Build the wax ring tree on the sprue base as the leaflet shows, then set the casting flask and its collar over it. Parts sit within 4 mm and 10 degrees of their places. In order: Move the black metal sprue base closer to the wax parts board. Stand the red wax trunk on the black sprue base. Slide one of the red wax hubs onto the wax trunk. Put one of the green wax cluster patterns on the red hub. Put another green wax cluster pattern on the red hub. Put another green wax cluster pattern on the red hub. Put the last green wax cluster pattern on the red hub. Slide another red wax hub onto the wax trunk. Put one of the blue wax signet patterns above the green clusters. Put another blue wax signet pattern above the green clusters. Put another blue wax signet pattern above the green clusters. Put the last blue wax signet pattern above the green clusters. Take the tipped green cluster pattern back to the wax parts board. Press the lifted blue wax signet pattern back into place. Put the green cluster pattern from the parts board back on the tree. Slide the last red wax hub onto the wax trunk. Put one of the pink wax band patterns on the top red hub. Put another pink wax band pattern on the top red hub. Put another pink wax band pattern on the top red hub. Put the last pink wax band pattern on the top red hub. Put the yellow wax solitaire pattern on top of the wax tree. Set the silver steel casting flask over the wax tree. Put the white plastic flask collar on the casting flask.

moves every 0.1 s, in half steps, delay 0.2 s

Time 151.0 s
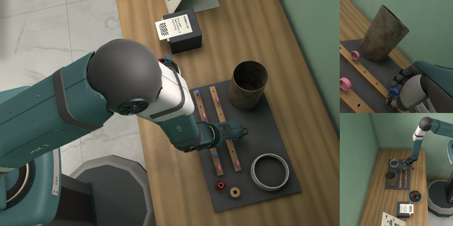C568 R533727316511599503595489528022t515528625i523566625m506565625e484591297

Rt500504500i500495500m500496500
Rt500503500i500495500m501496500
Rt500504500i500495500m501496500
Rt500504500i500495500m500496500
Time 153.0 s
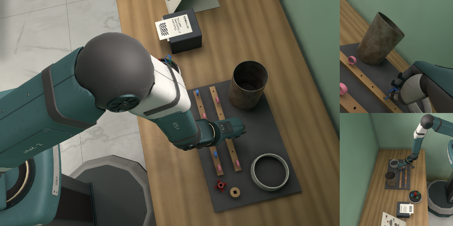C568 R532722315511599503595489528000t515542624i524552626m506553625e482587296

R495484510492488499500
R491482517486480499500
R486484521482474499500
R482488525480470501500
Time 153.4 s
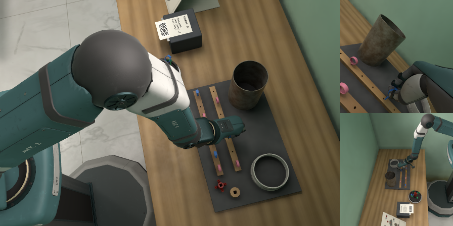C568 R532720317511599500593490534000t515542624i524552626m506553625e480584297

R482490527480468501500
R482492525480468499500
R480494525480468499500
R480494525480468501500
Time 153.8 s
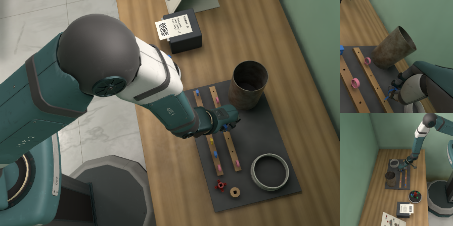C568 R528717321513598487583496555000t515542624i524552626m506553625e477581301

R480494525480468501500
R480496525480468499500
R478498524480466499500
R478496524482466499500
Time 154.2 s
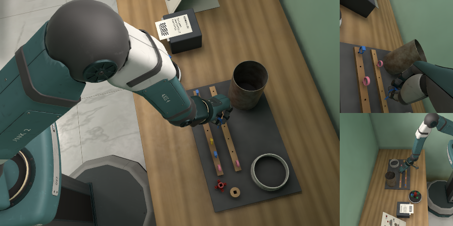C568 R524716326519595476567505574000t515542624i524552626m506553625e474579305

R476496524482468499500
R476496522482468501500
R476496522482466501500
R478496522482466499500
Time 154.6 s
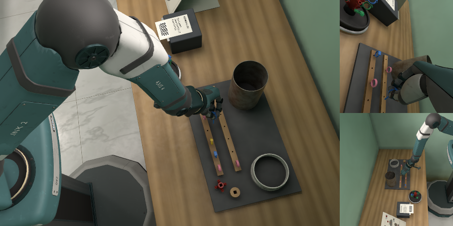C568 R519715330527591468547516587000t515542624i524552626m506553625e471577308

R476498522484466499500
R474498520484466501500
R474498520484466501500
R474498520484466501500
